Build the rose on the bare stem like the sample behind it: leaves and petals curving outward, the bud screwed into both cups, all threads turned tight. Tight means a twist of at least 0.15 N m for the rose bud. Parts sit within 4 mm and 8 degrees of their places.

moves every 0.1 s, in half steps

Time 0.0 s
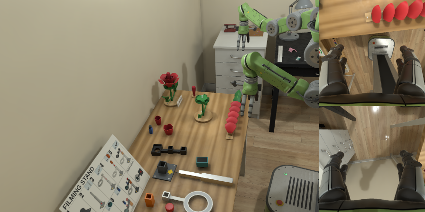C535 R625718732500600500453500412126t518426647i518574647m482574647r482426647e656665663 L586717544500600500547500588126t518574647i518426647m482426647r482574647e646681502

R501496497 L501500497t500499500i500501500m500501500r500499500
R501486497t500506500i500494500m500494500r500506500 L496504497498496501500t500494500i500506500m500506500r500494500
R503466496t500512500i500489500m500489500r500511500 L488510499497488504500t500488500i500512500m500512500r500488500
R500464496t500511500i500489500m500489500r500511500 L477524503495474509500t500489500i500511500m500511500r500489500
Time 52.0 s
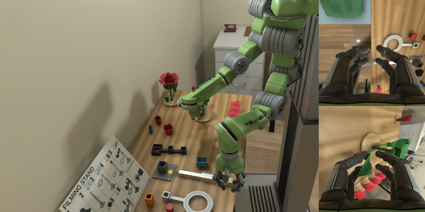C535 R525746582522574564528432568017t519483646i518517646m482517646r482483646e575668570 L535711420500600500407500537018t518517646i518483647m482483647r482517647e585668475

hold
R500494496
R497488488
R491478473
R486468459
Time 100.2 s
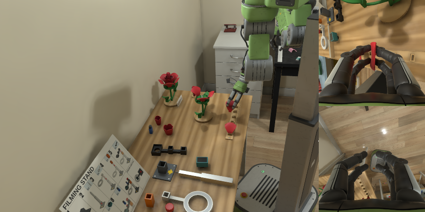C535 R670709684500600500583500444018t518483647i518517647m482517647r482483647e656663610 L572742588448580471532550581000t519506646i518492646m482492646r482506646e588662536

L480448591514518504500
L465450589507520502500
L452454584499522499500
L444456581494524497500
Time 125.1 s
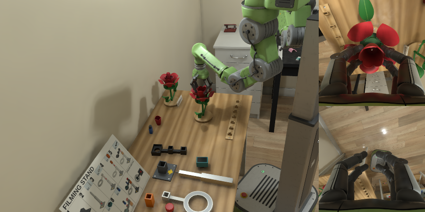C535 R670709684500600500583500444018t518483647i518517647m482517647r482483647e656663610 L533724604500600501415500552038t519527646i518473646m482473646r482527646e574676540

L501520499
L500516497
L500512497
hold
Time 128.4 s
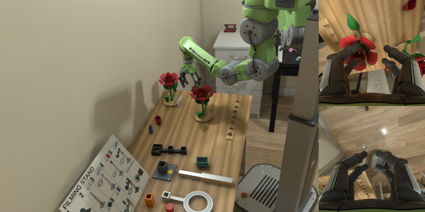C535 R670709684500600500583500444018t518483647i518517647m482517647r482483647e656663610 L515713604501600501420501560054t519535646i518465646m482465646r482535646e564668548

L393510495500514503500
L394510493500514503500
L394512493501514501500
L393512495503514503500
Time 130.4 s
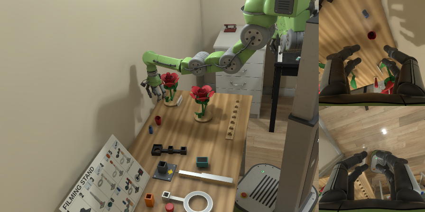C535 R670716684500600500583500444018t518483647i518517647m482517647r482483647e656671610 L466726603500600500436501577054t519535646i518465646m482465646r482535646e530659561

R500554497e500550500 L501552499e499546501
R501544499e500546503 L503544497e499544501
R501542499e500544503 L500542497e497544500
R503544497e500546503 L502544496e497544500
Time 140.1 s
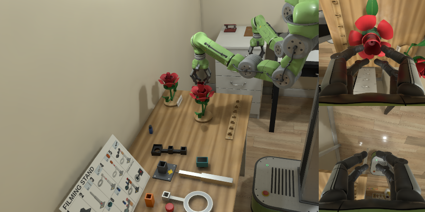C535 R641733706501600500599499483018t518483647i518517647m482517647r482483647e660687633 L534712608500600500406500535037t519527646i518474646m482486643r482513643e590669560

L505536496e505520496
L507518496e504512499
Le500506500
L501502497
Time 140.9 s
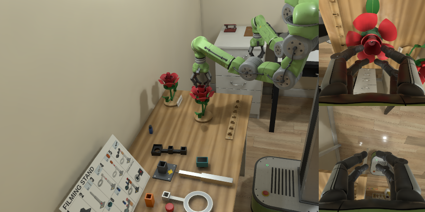C535 R641732706501600500598500483018t518483647i518517647m482517647r482483647e660687633 L534716608500600500406500535037t519527646i518474646m482486643r482513643e591672559

hold
hold
L503504497503504501500
L503510497503506503500
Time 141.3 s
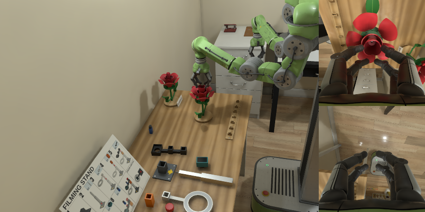C535 R642732706500600500598500483018t518483647i518517647m482517647r482483647e660687633 L535717608499600501407499536037t519527646i518474646m482486643r482513643e592673559

L503516497
L503518497
L504516499
L501512497
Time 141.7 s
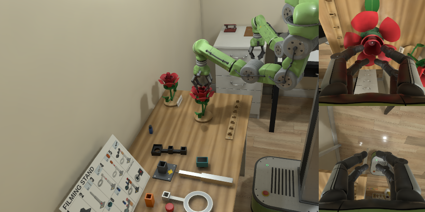C535 R642732706500600500598500483018t518483647i518517647m482517647r482483647e660687633 L535720608499600502407498537037t519527646i518474646m482486643r482513643e593676558

hold
hold
hold
hold
hold
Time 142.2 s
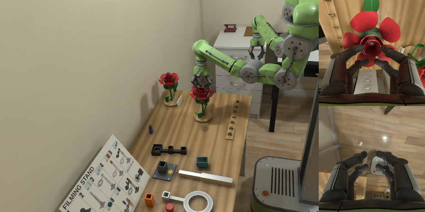C535 R642732706500600500598500483018t518483647i518517647m482517647r482483647e660687633 L535721608498600502407498537037t519527646i518474646m482486643r482513643e593676558

Lt500494499i500507499
L501498497t500499500i500501500
L501494497t500501500i500499500m500499500r500501500
L501492497t500502500i500499500m500498500r500502500
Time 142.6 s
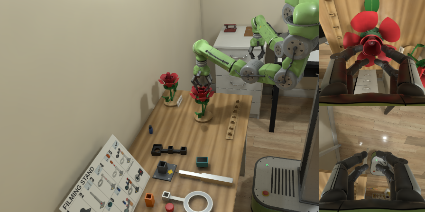C535 R642732706500600500598500483018t518483647i518517647m482517647r482483647e660687633 L535720608499600502407498537040t519528647i518473646m482486643r482514643e592676558

L501492497t500502499i500498499m500497500r500503500
L501492497t500503499i500498499m500496500r500504500
L501492497t500508500i500492500m500485502r500515502
L501494497t500506501m500484503r500516503
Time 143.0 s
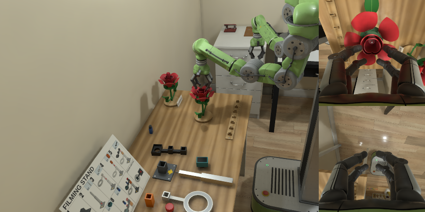C535 R642732706500600500598500483018t518483647i518517647m482517647r482483647e660687633 L535719608498600502407498537051t519534646i518468646m482477644r482523644e592675558

Lt500502501i500496501m500486503r500514503
hold
Lm500496501r500504501
hold
Li500499500
Lm500499500r500501500
hold
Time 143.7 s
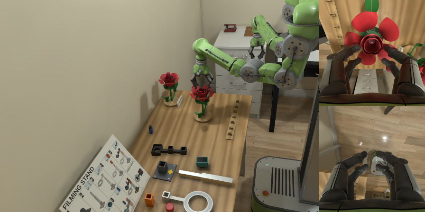C535 R642732706500600500598500483018t518483647i518517647m482517647r482483647e660687633 L535719608498600502407498537054t519535647i518465647m482466647r482534647e592675558

hold
R490498495498498501500t500498500i500502500m500502500r500498500 L501490497
R477500493496496501500 L501480496t500496500i500503500m500503500r500497500
R452500488492494502500 L501466489t500491500i500508500m500509500r500491500
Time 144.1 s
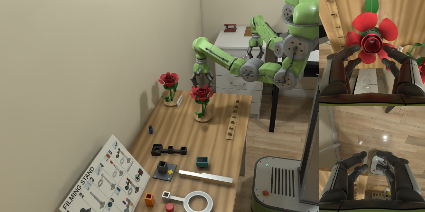C535 R638733705500600498599500485021t518481647i518518647m482518647r482482647e659687634 L535716608499600502407498537051t519532647i518466647m482467647r482533647e592674558

R429502483489492504500 L498460475500496500500t500487500i500512500m500512500r500488500
R412502480485488505500 L492476444498488501500t500487500i500512500m500512500r500488500
R402502477483484506500 L484498413496480501500t500494500i500512500m500507500r500493500
R399502474485480507500 L482510394496476501500t499495500i500505500m500506500r500494500
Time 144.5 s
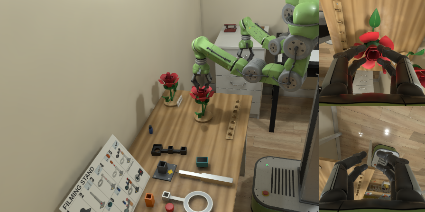C535 R619734701498599487600501494022t518481647i518519647m482519647r482481647e654685640 L532712595497600500404497527024t519519647i518480647m482479647r482521647e593672553

R401504473490478509500 L483514390496474501500t499498499i500501499m500502499r500498499
R400506471495472510500 L484516387496474501500t500494498i500505498m500507498r500493498
R400506471499466511500 L486518387496472501500t500499500i500502500m500502500r500498500
R402506469501462510500 L491518387500470500500
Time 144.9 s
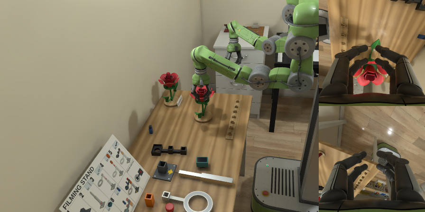C535 R597735695496598482598507516022t518481647i518519647m482519647r482481647e646685644 L529716572496600499400496508017t518516646i518483646m482483646r482516646e597676542

R401508467504458511500 L493520389504470501500
R400510465508454512500 L497520387508468499500t500501500
R402510465510454511500 L500522384510466499500
R402510463509454510500 L503522386514464498500
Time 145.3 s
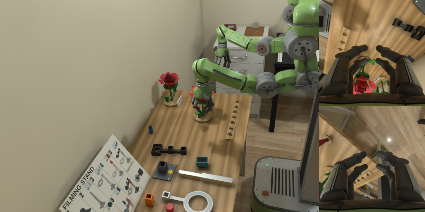C535 R576738688496599485587511547022t518481647i518519647m482519647r482481647e636685645 L528720548496600505401497484019t518517647i518483646m482483647r482517647e602681532

R402512463511456507500 L508522388515464495500
R403514462511460507500 L514522388515464495500
R405514459510464505500 L521522390515464493500
R407516459510466505500 L528520392510464492500
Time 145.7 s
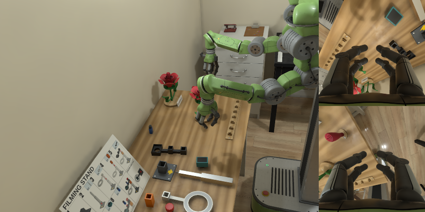C535 R555741680497600491570508571022t518481647i518519647m482519647r482481647e624684645 L531725525498599516409505458019t518517647i518483646m482483647r482517647e605685524

R406516457509470503500 L533518395504466492500
R406518457509472501500 L540518397500468494500
R406518457511476501500 L545516399496470493500
R415516458509478501500 L550514402492472494500
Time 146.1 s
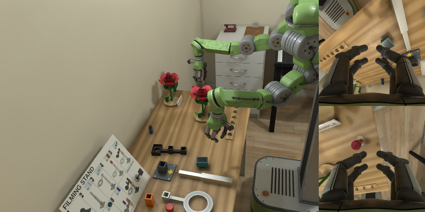C535 R536745671500600497555503583022t518481647i518519647m482519647r482481647e609679643 L539729504498599516422509439019t518517647i518483646m482483647r482517647e610687519

R425514463507480502500 L553512403487474494500
R446510476504486501500 L558512406485474494500
R468506485504492501500 L561512409484476495500
R487500494503496503500 L558510414484478497500
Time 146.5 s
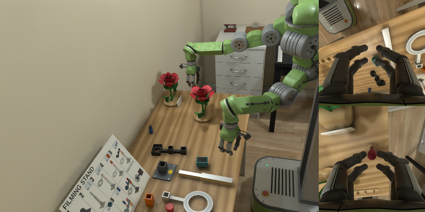C535 R525748666501600500547500588022t518481647i518519647m482519647r482481647e597671642 L551732483499600507435505424019t518517647i518483646m482483647r482517647e615688517

L551508423485480499500
L536506444489484497500
L522504465493490498500
R501500502 L511502484
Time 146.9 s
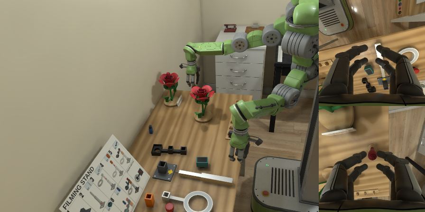C535 R525748666500600500547500588022t518481647i518519647m482519647r482481647e597672641 L557733473499600501443501418019t518517647i518483646m482483647r482517647e618689516

L505500496497500499500
hold
hold
hold
hold
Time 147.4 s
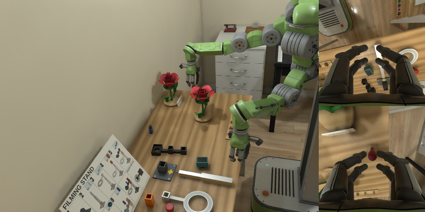C535 R525748667500600500547500588022t518481647i518519647m482519647r482481647e597672641 L557733472500600500443500418019t518517647i518483646m482483647r482517647e618689516

hold
R504494501
R504492501 L501498502
hold
hold
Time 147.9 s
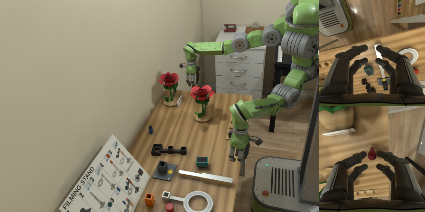C535 R525747667499600500547500588022t518481647i518519647m482519647r482481647e598672641 L557733473500600500442500418019t518517647i518483646m482483647r482517647e618689516

R504508501
R506518500499500498500
R507528502
R503532501t500503500i500496500m500497500r500504500
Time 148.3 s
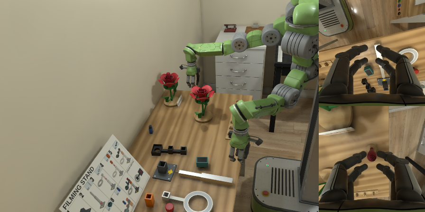C535 R526750667501600500547500588022t518481647i518519647m482519647r482481647e597672642 L557733473500600500442500418019t518517647i518483646m482483647r482517647e618689516

R503528501t500506500i500494500m500495500r500506500
R503516501i500494500m500495500
Rt500506500i500494500m500495500r500506500
R504502499t500506500i500494500m500495500r500506500
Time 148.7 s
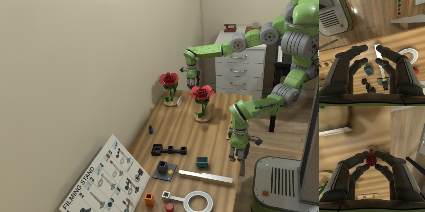C535 R526755667501600500547500588009t518487647i518513647m482514647r482487647e596672642 L557733473500600500442500418019t518517647i518483646m482483647r482517647e618689516

Rt500506500i500494500m500495500r500506500
Rt500506500i500494500m500495500r500506500
Ri500495500m500495500r500505500
Ri500496499m500494499r500504499
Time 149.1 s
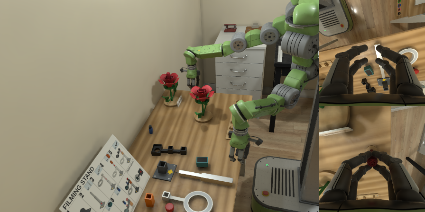C535 R526755667501600500547500588000t518493647i518508648m482509647r482493648e596672642 L557733473500600500442500418019t518517647i518483646m482483647r482517647e618689516

R504498501t500510495i500485493m500487494r500514493
Rt500517491i500476487m500479488r500523487
Rt500524485i500466477m500469479r500533478
Rt500524486i500465477m500468480r500533478
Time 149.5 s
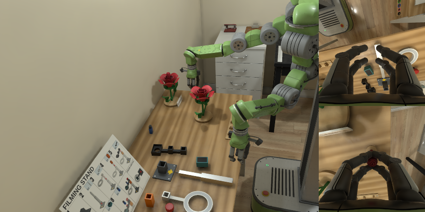C535 R526755667500600500547500588000t518496646i518505647m482506646r482496646e596672642 L557733473500600500442500418019t518517647i518483646m482483647r482517647e618689516

Ri500466477m500469480
hold
R504496499
R504492499
R504484499
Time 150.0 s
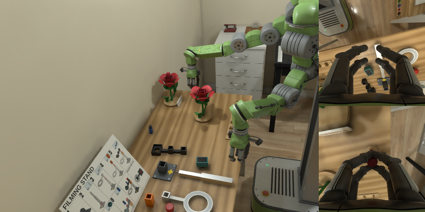C535 R526754667501600500547500588000t518496646i518506647m482506646r482496646e596672642 L557733473500600500442500418019t518517647i518483646m482483647r482517647e618689516

R503468501
R503456501
R504448499
R504444492499498498500
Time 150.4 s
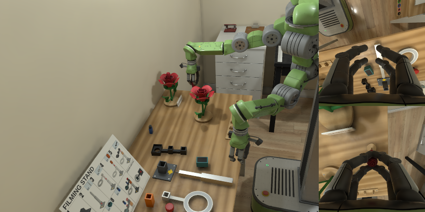C535 R526745667500600500547500588000t518496646i518506647m482506646r482496646e598672641 L557733473500600500442500418019t518517647i518483646m482483647r482517647e618689516

R505442477501494497500
R507442458503490497500
R510440434504484494500
R509434417504480492500
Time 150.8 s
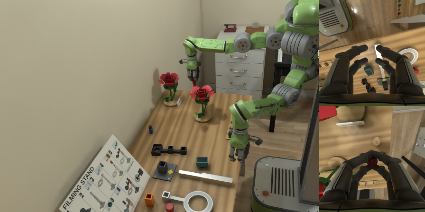C535 R527733656502600503539497592000t518496646i518506647m482506646r482496646e600671636 L557733473500600500442500418019t518517647i518483646m482483647r482517647e618689516

R509430411503484491500
R508424413502490493500
R504418421497500499500
R502412428492510502500
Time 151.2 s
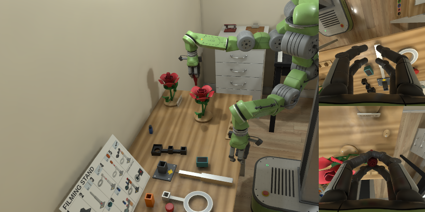C535 R527716639504600503535496594000t518496646i518506647m482506646r482496646e601665628 L557733472500600500442500418019t518517647i518483646m482483647r482517647e618689516

R501408432489520506500
R504410434487522506500
R509422424489514506500
R515444411495502504500
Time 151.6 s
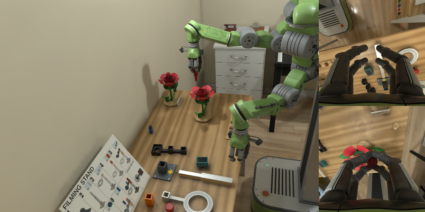C535 R528699623499600496545504589000t518496646i518506647m482506646r482496646e603658623 L557733473500600500442500418019t518517647i518483646m482483647r482517647e618689516

R523478402500486500500
R529510402506472498500
R526534426505472496500
R519544454503480497500
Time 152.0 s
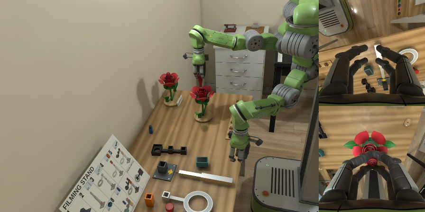C535 R533702606500600500530500595000t518496646i518506647m482506646r482496646e607659614 L557733472500600500442500418019t518517647i518483646m482483647r482517647e618689516

R510548480
R504548494
R503536501
R503522503
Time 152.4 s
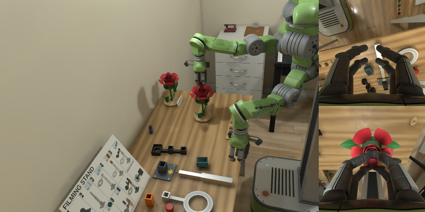C535 R533711604501600500528500596000t518496646i518506647m482506646r482496646e608665612 L557733473500600500442500418019t518517647i518483646m482483647r482517647e618689516

R503508501
hold
hold
hold
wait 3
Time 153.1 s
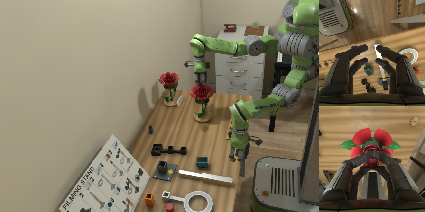C535 R533712604501600500528500596000t518496646i518506647m482506646r482496646e608666612 L557733473500600500442500418019t518517647i518483646m482483647r482517647e618689516

R503500503
hold
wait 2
R503500501501498502500
R503504501501494502500
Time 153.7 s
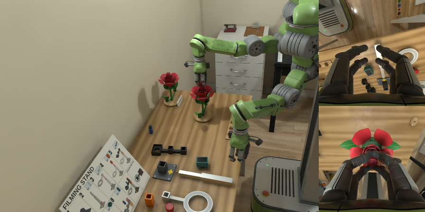C535 R533712604500600500527500596000t518496646i518506647m482506646r482496646e608667612 L557733472500600500442500418019t518517647i518483646m482483647r482517647e618689516

R502508499501476502500
R503510501500454500500
R503510501500442500500
R503510501500438500500
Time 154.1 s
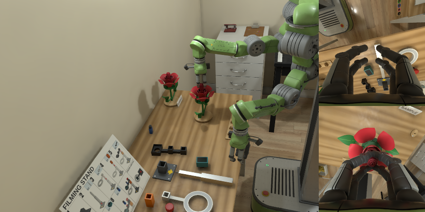C535 R533715604500600500500500600000t518496646i518506647m482506646r482496646e608667612 L557733472500600500442500418019t518517647i518483646m482483647r482517647e618689516

R503510501500438500500
R503508501500442500500
R503506501501454502500
R504504501499468503500
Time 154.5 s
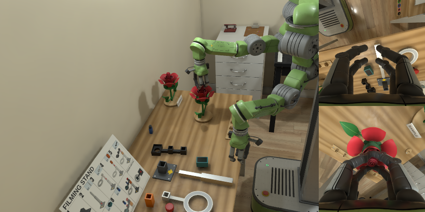C535 R533717604500600500460500592000t518496646i518506647m482505646r482496646e609666612 L557733472500600500442500418019t518517647i518483646m482483647r482517647e618689516

R503502503498484501500
hold
R503502501
R503502501500500500500
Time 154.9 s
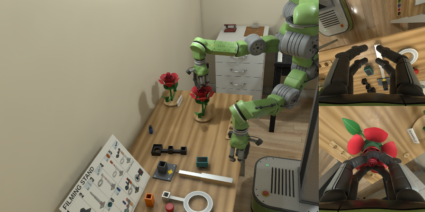C535 R533717604500600500453500588000t519496646i518506647m482505646r482496646e609665613 L557733472500600500442500418019t518517647i518483646m482483647r482517647e618689516

hold
hold
R503502501500524500500
R503502501500550500500
R503502501500578500500
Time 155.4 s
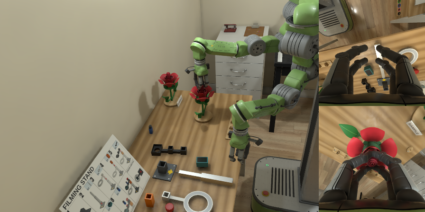C535 R533717604500600500475500597000t519496646i518506647m482505646r482496646e609666613 L557733472500600500442500418019t518517647i518483646m482483647r482517647e618689516

R503502501500600500500
R503502501500612500500
R503502501500614500500
R503502501500614500500
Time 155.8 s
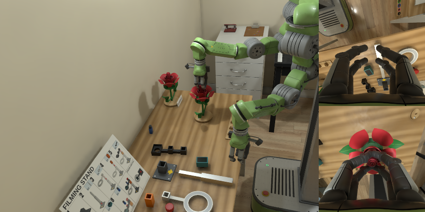C535 R533717604499600500551500586000t519496646i518506647m482505646r482496646e608670612 L557733472500600500442500418019t518517647i518483646m482483647r482517647e618689516

R503502501500614500500
R503502501500614500500
R504502501500614500500
R504500501500616500500
